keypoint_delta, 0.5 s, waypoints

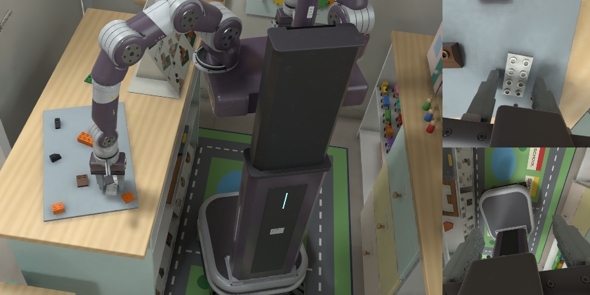R 298 1106 1477, 0 100 0, 98 0 18, 94. L -249 1255 939, 0 100 0, 100 0 2, 47. Base. Camera 2065, 5 75 66, 100 -6 0

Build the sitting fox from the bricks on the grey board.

R500500500500500500500500500 L500507499499501501499500502 B500500500
